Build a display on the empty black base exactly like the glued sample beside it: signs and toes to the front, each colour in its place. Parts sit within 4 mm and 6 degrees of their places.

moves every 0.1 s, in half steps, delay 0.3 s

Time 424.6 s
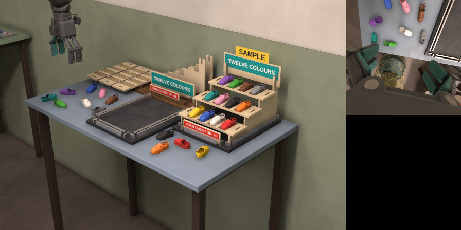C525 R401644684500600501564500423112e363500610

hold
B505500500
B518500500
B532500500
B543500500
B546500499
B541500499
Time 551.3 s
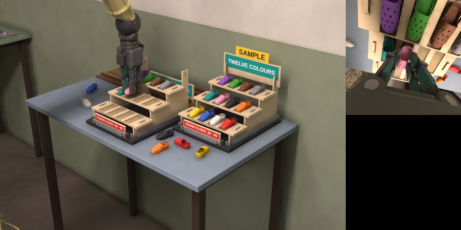C525 R461664662500600501571500430026e414510609

R504514500500498500500
R502514500
R500512500
R498508500500500500507
R498504500
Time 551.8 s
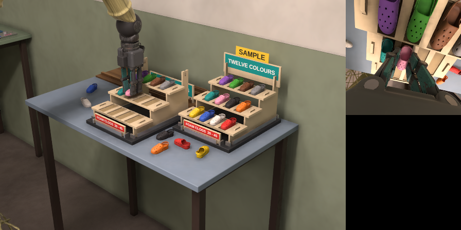C525 R461666662500600501572500430026e415511610

hold
hold
hold
hold
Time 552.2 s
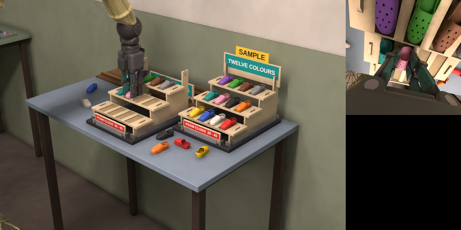C525 R461668662500600501572500431026e416512611

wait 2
R500486500
R502470498
R515456479502504502500
R532456455504506504503
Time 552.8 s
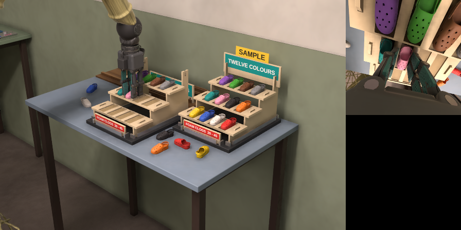C525 R461668662500600501572500431033e416512611

R551472432506510508500
R561492416506512510503
R567504413504512510500
R565510413504512510500e550530410
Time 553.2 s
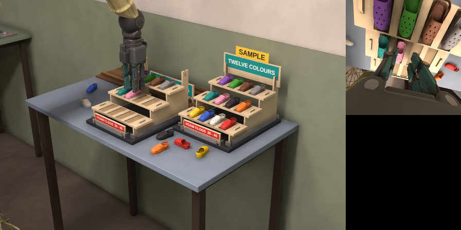C525 R463661659499600501571501429033e415508602

R563516412504512510500e549536412
R561524416504514510500
R549552434504514508500
R532578457502512504500
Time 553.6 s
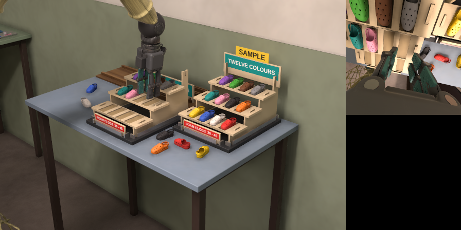C525 R478660639492599506563510423039e425513581

R517582479500508502500
R506566492
R500538500
R498516502
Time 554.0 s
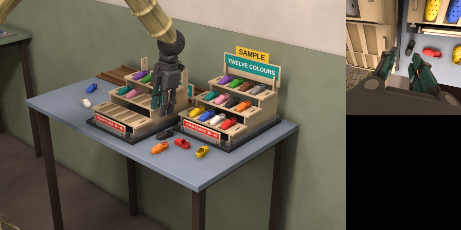C525 R488668626486598510555516418039e436523570

R496504502
hold
R500500500
hold
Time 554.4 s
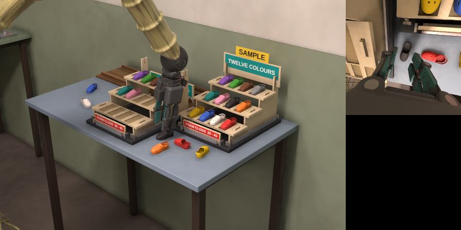C525 R490681624486598511553517417039e441529572

hold
hold
R502508500
R506518500
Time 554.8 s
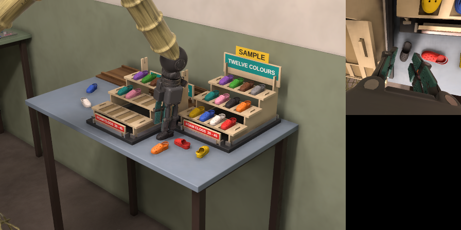C525 R490681624486598510553516417039e441529572

R506532500
R502540500
R500532500
R500516502
hold
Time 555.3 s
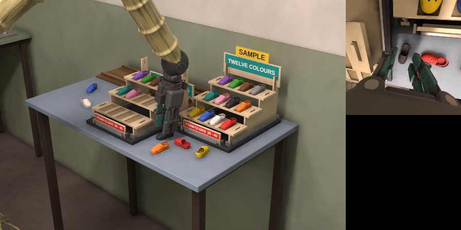C525 R491685624486598510553516417039e443532573

R498500500
R498498500500500500485
R498500500
hold
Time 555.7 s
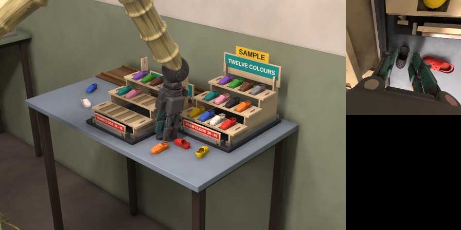C525 R491690624486598510553516417039e446535574

hold
hold
hold
R500500500
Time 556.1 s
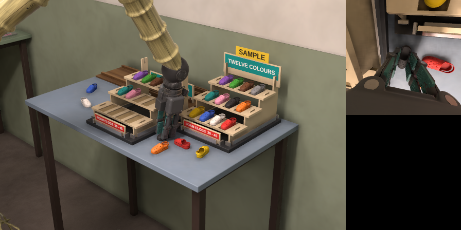C525 R491690624486598510553517417024e446534574

hold
hold
R500500500500500500515
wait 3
R498498502
hold
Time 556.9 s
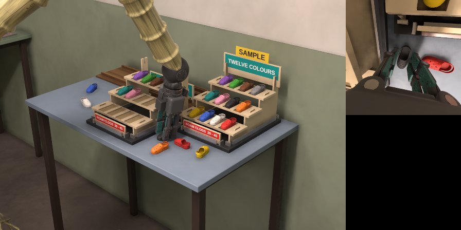C525 R491690623486598510553517417039e446535574

hold
hold
R500490500
R500478500
R498460500
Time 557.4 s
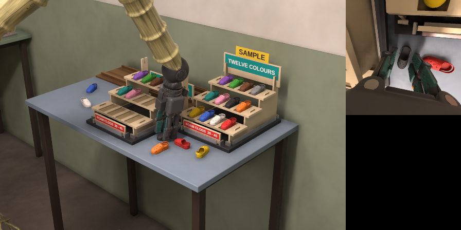C525 R491690624486598510553517417039e446535574

R496448500498500500500
R498462500
R498486500
hold
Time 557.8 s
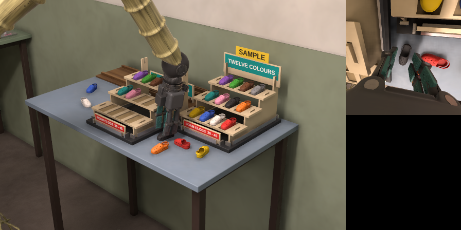C525 R491684623486598510553517417039e443532573

R500504500
hold
R498500502
hold
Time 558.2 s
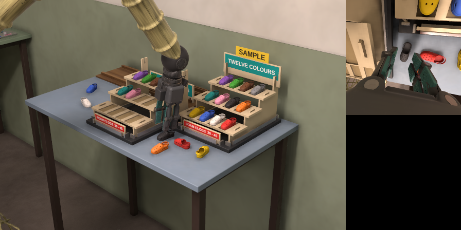C525 R491681623486598510553516417039e441529572

hold
hold
hold
R500508498
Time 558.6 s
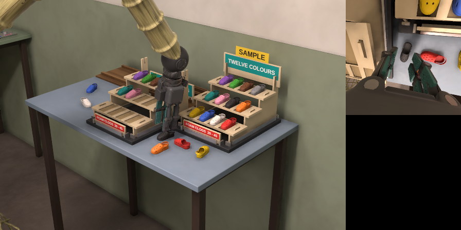C525 R491681623486598510553516417039e441529573

R502520496500496498500
R504532498
R502538500500498500500
R500532500
R500518500
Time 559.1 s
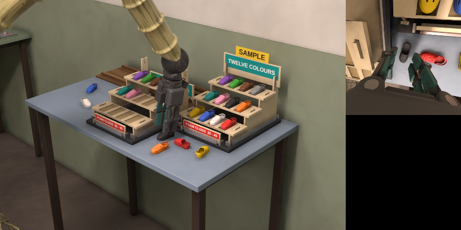C525 R491682623486599510554516417039e442530573

hold
hold
R498498500500500500484
R498500500
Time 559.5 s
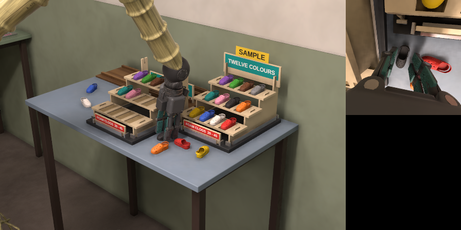C525 R492690623486599509555516418039e445534574

hold
hold
hold
hold
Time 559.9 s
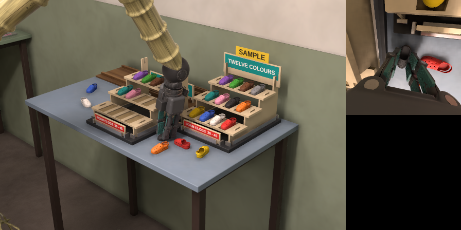C525 R491690623486599510555516418025e446534574

hold
hold
R500500500500500500515
hold
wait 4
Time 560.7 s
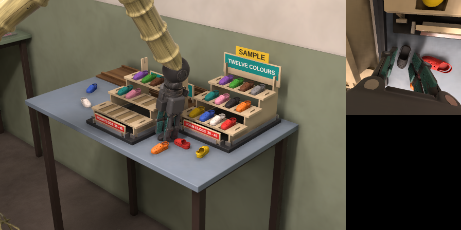C525 R492690623486598510555516418039e446535574

R498500502500500500483
R498502502
hold
R500500500
hold
R500500500500500500496
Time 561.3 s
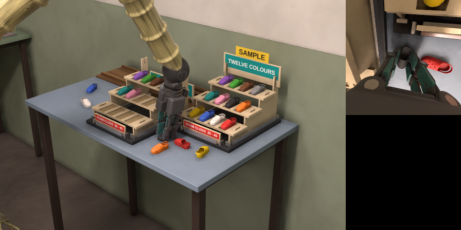C525 R491690623486598510555516418025e446535574

hold
hold
R500488500e496494490
R498472500e489484486
R496448504500496498500
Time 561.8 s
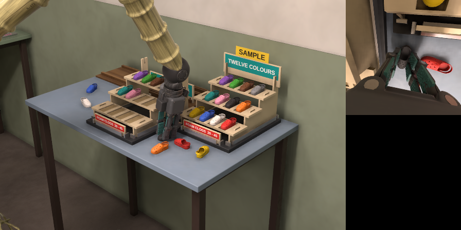C525 R491690623485598510555516418025e446535574

R494426508500494498500
R489408516500492500500
R483404523500492500500
R475408535498490500500
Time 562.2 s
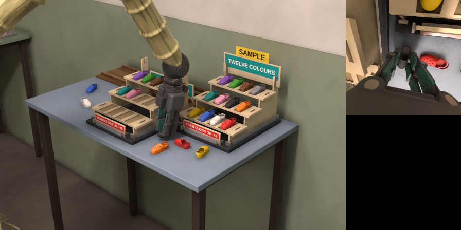C525 R491684623486599510556516419025e443531572

R466418549498490500500
R455434564498490500500
R449452574496490498500
R445464578496490498500e466474551
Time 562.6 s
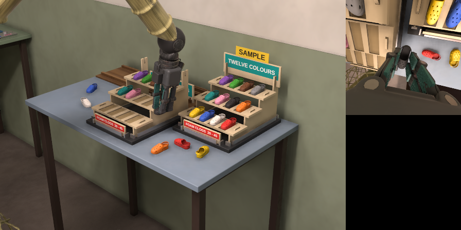C525 R488665628486599509561515422025e433520571

R445476580498490500500
R451508568498492500500
R462542553498492500500
R479558529
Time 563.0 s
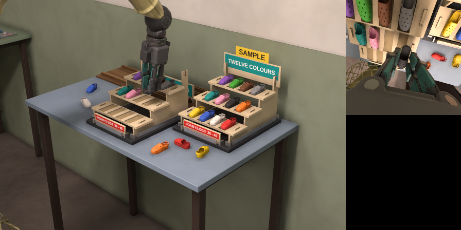C525 R478653643488599505567512427025e424511580

R494552512
R500532500
R500514498
hold
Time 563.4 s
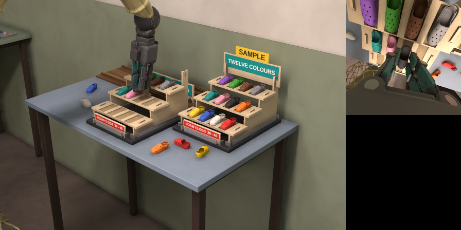C525 R470658654487599503571511430025e424513592

R500500500
R500500500
hold
hold
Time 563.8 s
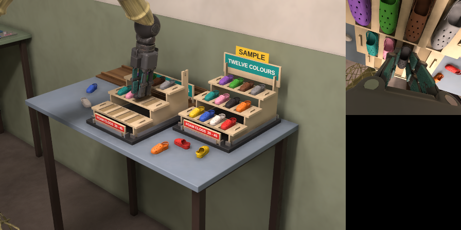C525 R470664654487599503571511430025e426515593

hold
R502504502
R504508502
R504510502500502500500
R502510500
